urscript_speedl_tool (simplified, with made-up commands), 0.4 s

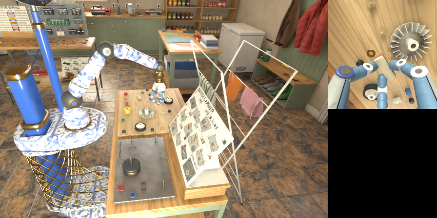R -9 724 1178, 0 100 1, -74 -1 68, 21, tips 0 -17 146, 18 11 147, -15 8 146. Base. Camera 837, 2 56 83, 100 -4 0

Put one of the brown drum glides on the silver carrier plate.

speedl(in_tool([0.206, -0.179, 0.000, 0.00, -0.01, 0.10]), a=5)
rq_move(245)
set_thumb([0.000, 0.000, 0.000])
set_index([-0.002, 0.005, 0.000])
set_middle([0.000, -0.007, -0.002])
set_base([0.000, 0.000, 0.000])
